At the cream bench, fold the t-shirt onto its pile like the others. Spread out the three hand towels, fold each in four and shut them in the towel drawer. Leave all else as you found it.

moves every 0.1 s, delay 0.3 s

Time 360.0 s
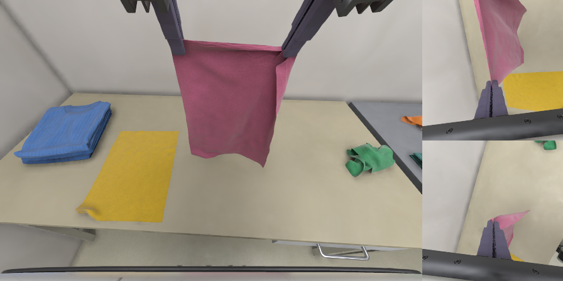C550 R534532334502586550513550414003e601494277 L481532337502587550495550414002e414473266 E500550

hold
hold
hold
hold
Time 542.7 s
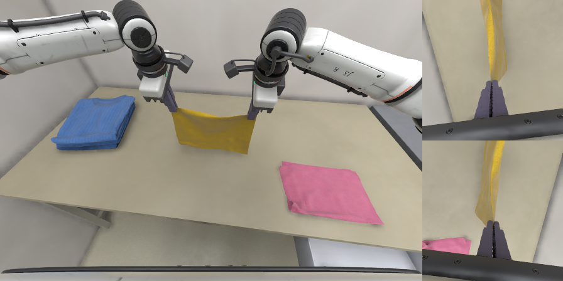C550 R533588351504594533511466594003e598540295 L468586359503594533489534406002e403525297 E500550

hold
L499500500
R499500500
hold
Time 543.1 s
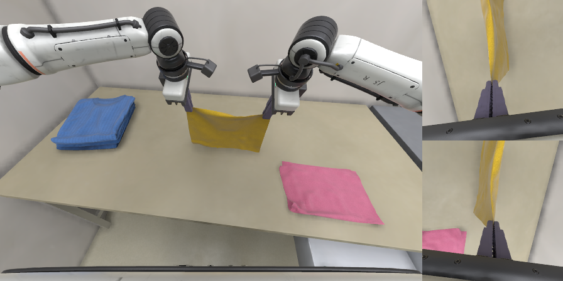C550 R543589353504593537511463592003e604541290 L478587361504593537489537408002e409525300 E500550

hold
hold
hold
R500509498 L500509498e499500500
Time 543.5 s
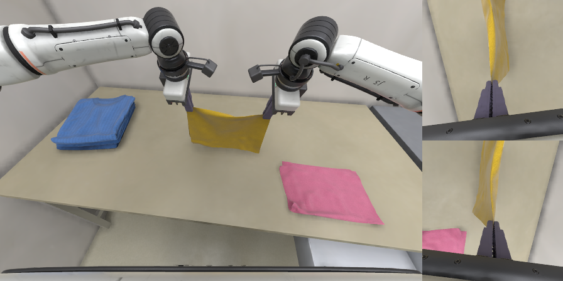C550 R543589353504593537511463592003e604541291 L478587361505593537490537408002e409525300 E500550

R500518495 L499518495
R499519493 L499518493
R498515490 L499515490
R498511486 L498511486
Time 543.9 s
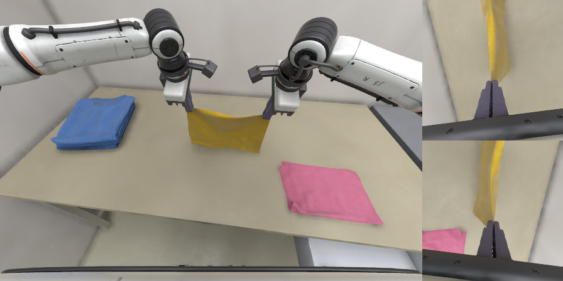C550 R543592352504593537511463592003e605543290 L478590360504593537490537408002e408526300 E500550

R498508483 L498509482
R498507479 L497508478
R498507476 L497508475
R497509475 L497510475
